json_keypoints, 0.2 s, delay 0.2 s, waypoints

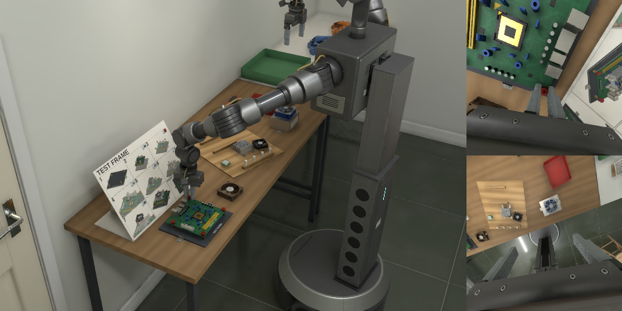R 376 -90 489, 0 0 -100, 0 -100 0, 110. L 401 610 45, 0 0 -100, 96 29 0, 14. Base. Camera -740 1876 1400, 49 -67 -56, -80 -59 1
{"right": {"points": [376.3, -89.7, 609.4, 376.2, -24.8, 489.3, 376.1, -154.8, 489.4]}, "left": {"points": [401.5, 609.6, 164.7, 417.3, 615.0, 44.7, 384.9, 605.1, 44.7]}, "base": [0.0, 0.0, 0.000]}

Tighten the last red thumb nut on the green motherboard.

{"right": {"points": [376.4, -90.1, 609.4, 376.3, -25.1, 489.3, 376.3, -155.1, 489.4]}, "left": {"points": [401.3, 609.7, 165.4, 414.6, 611.9, 45.4, 387.4, 608.4, 45.4]}, "base": [0.1, 0.0, -0.001]}
